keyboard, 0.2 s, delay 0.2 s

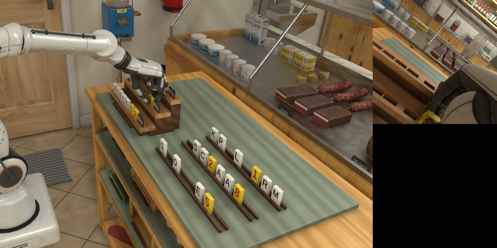R -88 654 1294, 18 98 10, 85 -20 48, 11, tips 21 49 177, 33 82 178, 9 81 178, -14 61 79, -31 60 72. Base. Camera 784, 3 51 86, 100 -6 0

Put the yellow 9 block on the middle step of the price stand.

> z7 index 0 -1 0 ring 0 -1 2 little -1 0 4
